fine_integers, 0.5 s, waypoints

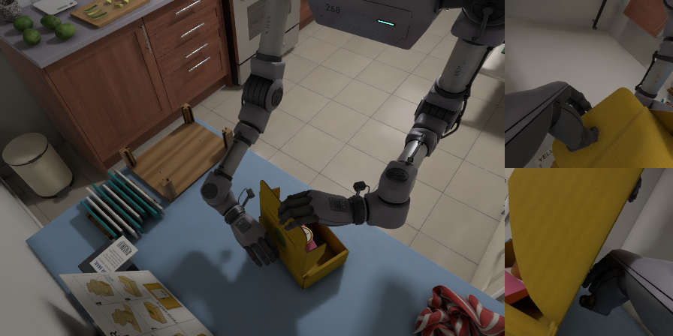R 445 10 63, 6 63 -77, 30 73 62, 13, tips 15 33 125, 22 60 125, 5 60 126, -12 61 121, -31 62 110. L 421 46 271, 50 -62 -61, -35 50 -79, 24, tips 16 -32 122, 23 -69 125, 5 -73 124, -13 -74 122, -34 -75 109. Base. Camera 781 255 963, -48 -41 -78, -59 80 -6
44528,1011,6335,-4691,-28815,-10421,1257,1459,3282,12454,2164,6047,12531,500,6030,12561,-1204,6120,12137,-3122,6213,10967,42107,4609,27067,-8086,24401,-11845,2392,1612,-3203,12207,2250,-6939,12469,500,-7252,12434,-1321,-7429,12201,-3393,-7498,10898,0,0,0

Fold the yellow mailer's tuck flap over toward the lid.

44541,1021,6334,-4693,-28820,-10420,1316,1464,3269,12457,2184,6065,12544,500,6091,12489,-1217,6188,12223,-3135,6250,10969,38460,5810,26962,-8072,24389,-11868,1762,1630,-3702,12203,2163,-6398,12448,500,-6950,12498,-1206,-6663,12198,-3260,-6740,10898,8,-1,0
